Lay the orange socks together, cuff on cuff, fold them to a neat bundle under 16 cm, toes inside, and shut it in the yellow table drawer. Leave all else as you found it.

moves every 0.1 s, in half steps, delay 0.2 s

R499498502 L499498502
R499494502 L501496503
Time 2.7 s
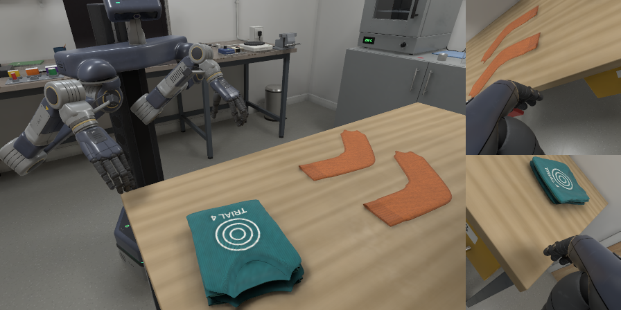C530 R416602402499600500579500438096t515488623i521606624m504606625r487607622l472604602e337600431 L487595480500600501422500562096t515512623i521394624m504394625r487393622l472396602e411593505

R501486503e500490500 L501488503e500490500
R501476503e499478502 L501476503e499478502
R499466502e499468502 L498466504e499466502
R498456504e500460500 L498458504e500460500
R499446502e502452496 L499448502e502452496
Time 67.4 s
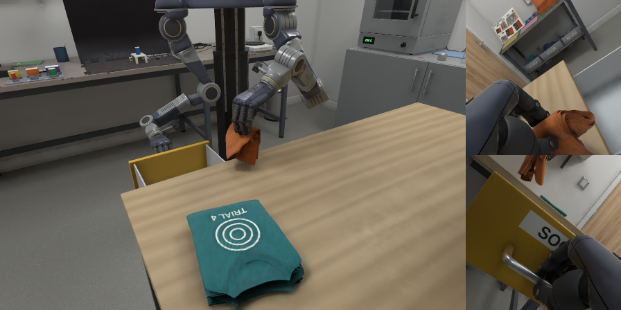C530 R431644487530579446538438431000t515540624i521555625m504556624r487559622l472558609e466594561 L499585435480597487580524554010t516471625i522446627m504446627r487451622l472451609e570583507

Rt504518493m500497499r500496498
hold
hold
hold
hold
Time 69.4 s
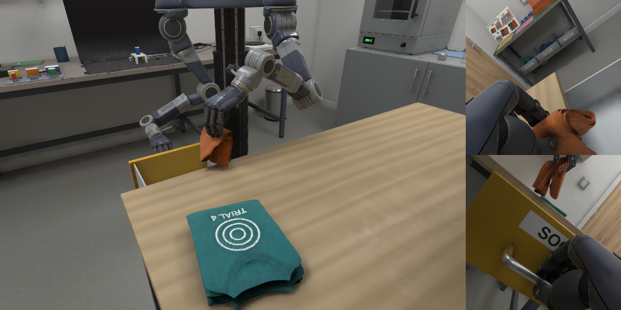C530 R431644487530579446538438431000t515540624i521555625m504556625r487559621l472558609e466594561 L476587437482598488580522555010t516471625i522446627m504446627r487451622l472451609e560581499

L405516511e441484471
L417532510500498500500
L430552507
L446574505
L460588504
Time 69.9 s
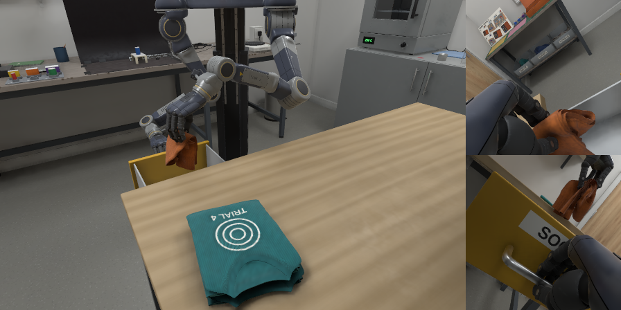C530 R431644487530579446538438431000t515540624i521555625m504556625r487559621l472558609e466594561 L447594439483598489581520556010t516471625i522446627m504446627r487451622l472451609e542577491

L470594503
L476594500
L486592499
L496588500e491510513
L506582503498500502500
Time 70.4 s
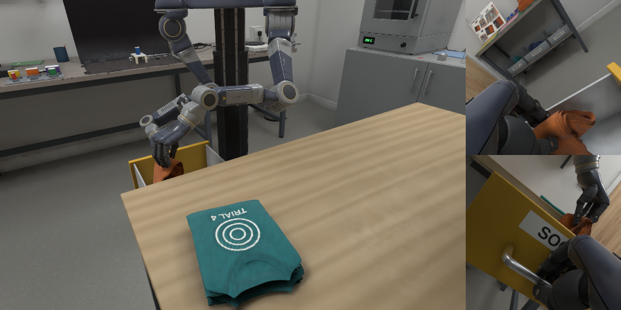C530 R431644487530579446538438431000t515540624i521555625m504556625r487559621l472558609e466594561 L437616440483598489581520556010t516471625i522446627m504446627r487451622l472451609e537580494

L513574509496500502500
L523562514496500504500
L532552519497500506500
L536544521497498506500
L534538521
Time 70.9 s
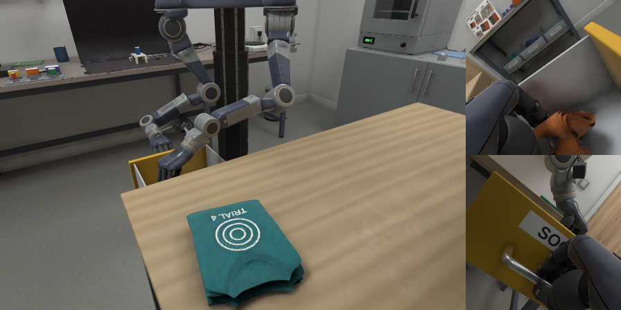C530 R431644487531579446538438431000t515540624i521555625m504556625r487559621l472558609e466594561 L439637441482598487581522555010t516471625i522446627m504446627r487451622l472451609e537585500

L532532519498500502500
L530526517
L521516514
L515510509
hold
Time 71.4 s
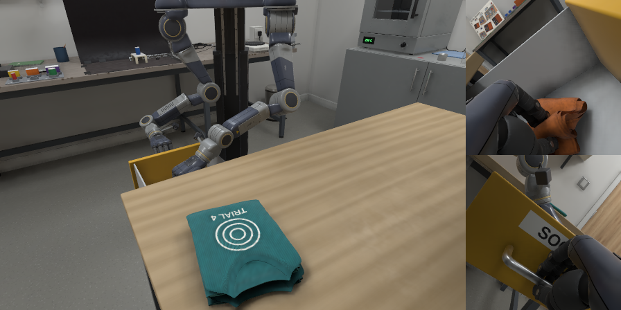C530 R431644487530579446538438431000t515540624i521555625m504556625r487559621l472558609e466594561 L447648446478597485580526555010t516471625i522446627m504446627r487451622l472451609e544591509

L504506504
L504506504
hold
L500498502500500500500
hold
hold
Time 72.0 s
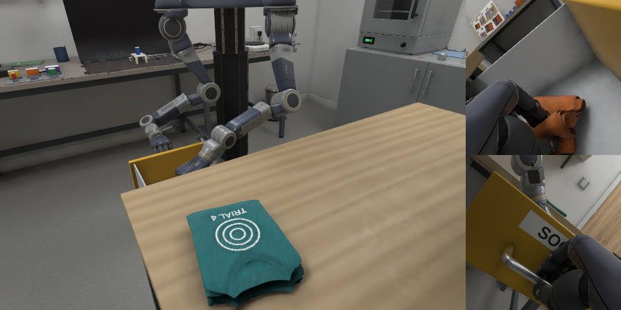C530 R431644487530579446538438431000t515540624i521555625m504556625r487559621l472558609e466594561 L448648446478596485579527555010t516471625i522446627m504446627r487451622l472451609e544591510

hold
L502498502500500500500
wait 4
L502502502t501476492i498512495m500506496r500499500l499497501
L504508504502500498500t500491497i499497499m500493499r500492500l498488502
L504508504t500507499i499483500m500483499r499473502l499476501
Lt500512499i499480499m501479499r500479500l501475499
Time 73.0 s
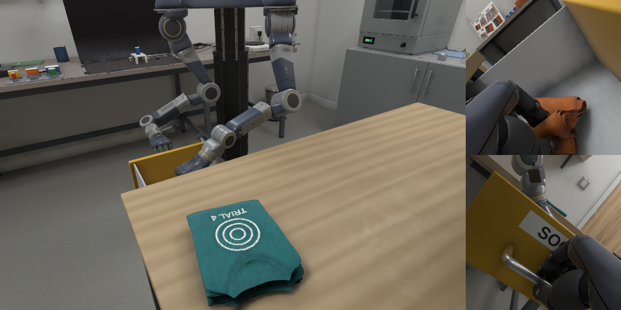C530 R431644487530579446538438431000t515540624i521555625m504556625r487559621l472558609e466594561 L448648446478596485580527554010t515471625i522446627m504446627r487450622l472450609e545591510

Lt500514500i499481498m501482499r501483498l502483498
Rt505518493i499493497m500498499r501497499l500498500 Lt500511499i499486497m501487498r501492498
Lt500504500i500495499m500492498l501496499
Lt500499500i500501500m500499500r500498500
Lt500494500i500501501m499499501r500501500l500501500
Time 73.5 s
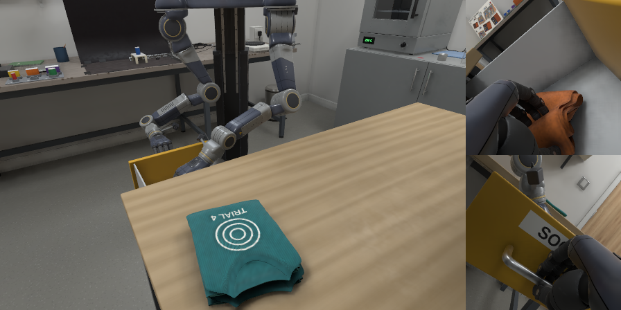C530 R431644487530579446538438431000t515540624i521555625m504556625r487559621l472558609e466594561 L449649446479597486580526554050t515485624i521420624m505420624r488424622l472422609e544591510

L502496502t500487499i500504501m500502501r500502500
L502494502t501481497i500507500m500504500
Rl501497499 Lt501479496i500510499m500506500
L502490504t501488498m500506500r500503500l500502500
L502480504t500497500r500505500l500505500
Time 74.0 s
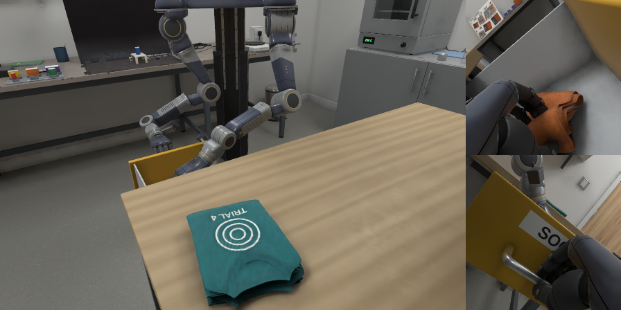C530 R431644487530579446539438431001t515540624i520555625m504556625r487559621l472557609e466594561 L449649446479597486580526554037t515474623i521424625m504420625r488424622l472423609e544591510

L504466504502500498500t500502501i500502500m500503500r500506500l500506500
L506452503t499504501i500501500r500505500
L506438503502500498500t499504501l501503500
L507430505t499503501i500500501r500502500
L509418505502500496500t500503501i500499500
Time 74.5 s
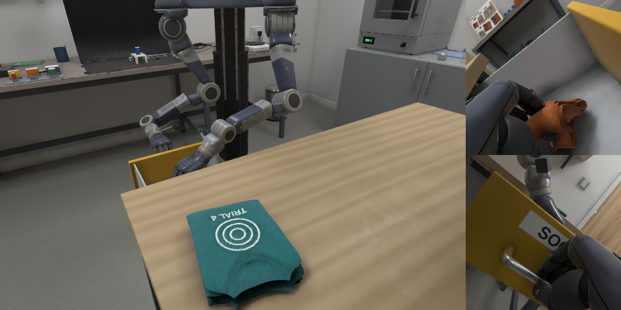C530 R431644487530579446539438431001t515540624i520555625m504556625r487559621l472557609e466594561 L450641447480597487580524555024t516468623i521429625m504427625r488430622l472429609e546592511

L513408505504500496500
L519402506504500496500r500501500l500501500
L529402509504500496500e516482474
L541406510502500496500e522482476
L553410509502500496500t499501500
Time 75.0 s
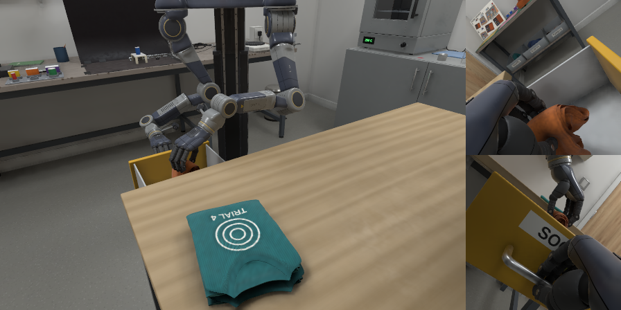C530 R431644487530579446539438431001t515540624i520555625m504556625r487559621l472557609e466594561 L452620448483598489581520556029t516472624i521428625m504427625r488432622l473430609e548590508

L565422510504500496500
L575434507504498496500
L585452506504496496500
L597468505504494496500
L603478504504492496500t500511500i500495500m500496500r500491500l500490500
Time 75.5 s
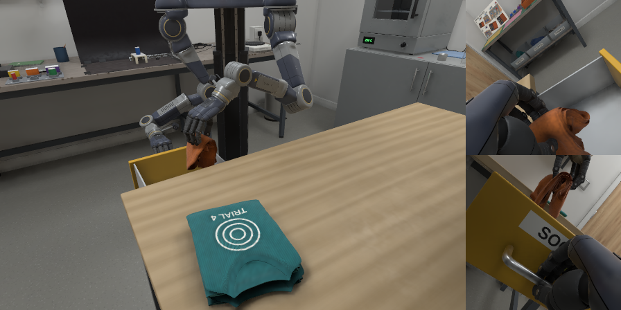C530 R431644487530579446539438431001t515540624i520555625m504556625r487559621l472557609e466594561 L470596450487599490580516557030t515473624i521428625m504427625r488432622l473431609e557587506

L605480504504492496500i500495501e539504530
L603482504504492496500r500492500e537502527
L599484505504492496500t500503500e532500525
L579486505504494496500
L555490503
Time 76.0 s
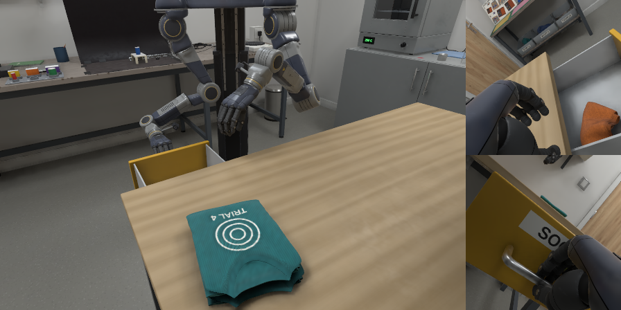C530 R431644487530579446539438431001t515540624i520555625m504556625r487559621l472557609e466594561 L495591450491599492577512563044t515483624i521423626m504424625r488424622l473421609e565589513

L530494501502498498500
hold
hold
hold
hold
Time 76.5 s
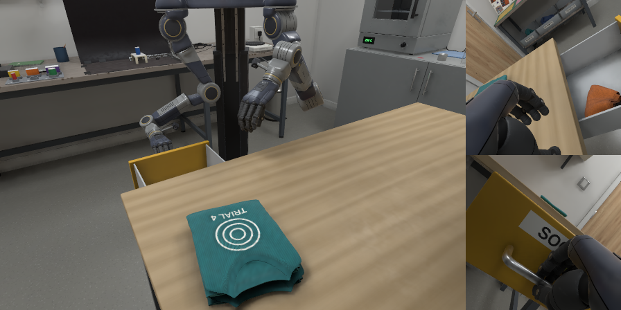C530 R431644487530579446539438431001t515540624i520555624m504556625r487559621l472557609e466594561 L508589451493600494575509566045t515483624i521423626m504423625r488423622l473421609e568589516

L487500495
L471500487
L447498473
L428498461
L419498455
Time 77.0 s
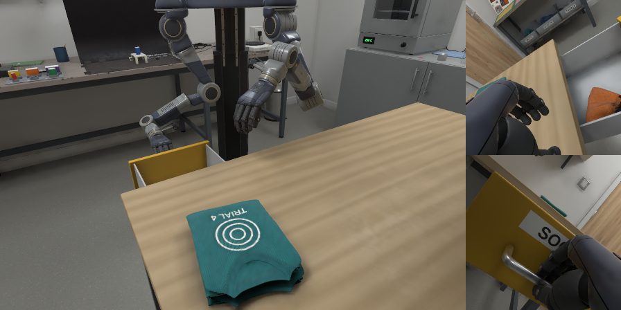C530 R431644487530579446539438431001t515540624i520555624m504556625r487559621l472557609e466594561 L503589448493600494575509566045t515483624i521423626m504423625r488423622l473421609e568588514

L422498457
L439498470
Rt504518493i500494498 L462498481
L483498494
hold
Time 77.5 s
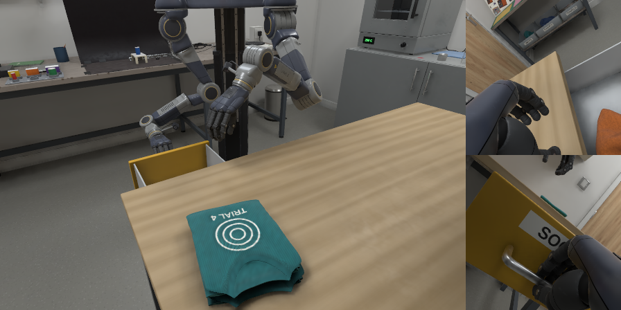C530 R431644487530579446539438431001t515540624i520555625m504556625r488559621l472557609e466594561 L483589437494600494575508566045t515483624i521423626m504423625r488423622l473421609e559580497

L500498502
hold
L500498504t500503500i500497499m500497500r500497500l500497500
L491502509500504500500
L476508518498510496500i500498500
L453516533497518492500
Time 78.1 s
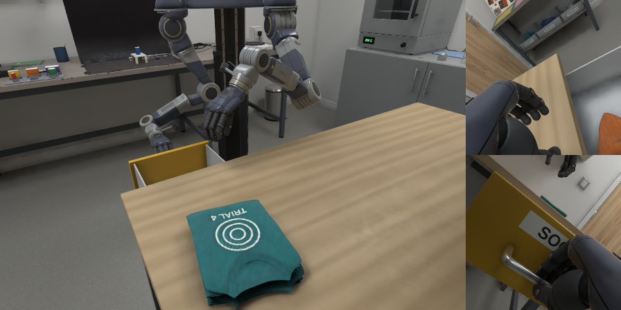C530 R431644487530579446539438431001t515540624i521555625m504556625r488559621l472557609e466594561 L482589437493600494575509566047t515484624i521422625m504422625r488421622l473419609e559580497

L436522542497524490500e476490482
L426528547497526488500e470488479
L426534547495528488500e464490481
L437550538495528488500
L452566525495524488500
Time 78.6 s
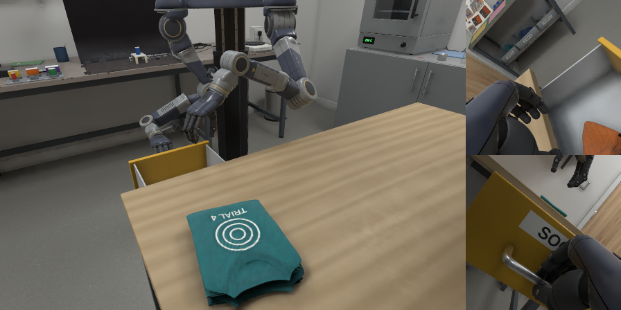C530 R431644487530579446539438431001t515540624i521555625m504556625r487559621l472557609e466594561 L465596447502600492588503547050t515486624i521421626m504420625r487420622l473418609e551578493

L467582513497522490500
L478590506497520492500
L486594501497518494500
L490588497498514496500
L497582492498508498500
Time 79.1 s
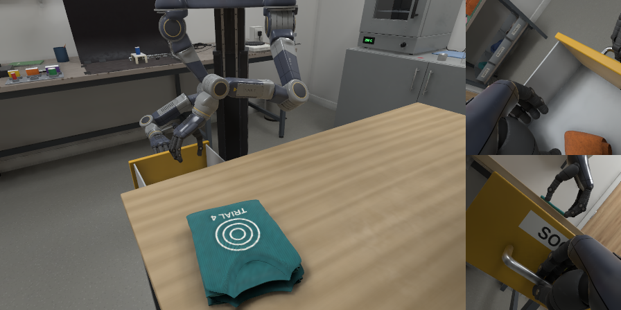C530 R431644487530579446539438431001t515540624i521555625m504556625r488559621l472557609e466594561 L456616450509599488595495529050t515486624i521421626m504420625r487420622l473418609e546579494

L505576489e497508508
L509574487
L509570485
L507560489
L507548493
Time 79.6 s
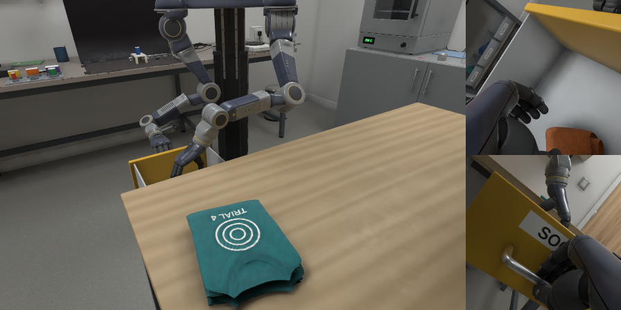C530 R431644487530579446539438431001t515540624i521555625m504556625r488559621l472557609e466594561 L456639447510599487597493524050t515486624i521421626m504420625r487420622l473418609e544582497

L506536495
L504524498
L504514500
L502508500
hold
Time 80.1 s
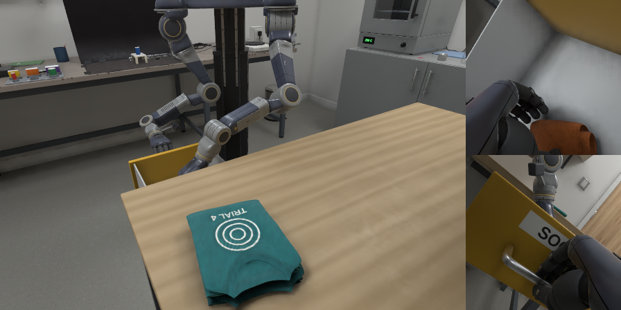C530 R431644487530579446539438431001t515540624i521555625m504556625r488559621l472557609e466594561 L457650445510599487597494524050t515486624i521421626m504420625r487420622l473418609e541584498

L502498502
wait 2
Lt501500501
L502500502
Rl502497499 L502504500
L502506500
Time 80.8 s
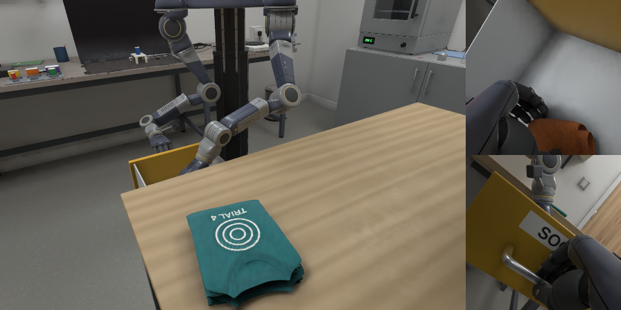C530 R431644487530579446539438431001t515540624i521555625m504556625r488559621l472557609e466594561 L457651444510599487597494524051t515486624i521421626m504420625r487420622l473418609e541584498

L502504502
Rl501498499 L502504502
hold
Lt500499499
hold
Rl501499500
hold
Lt500496500i500504500m500504500r500504500l500504500
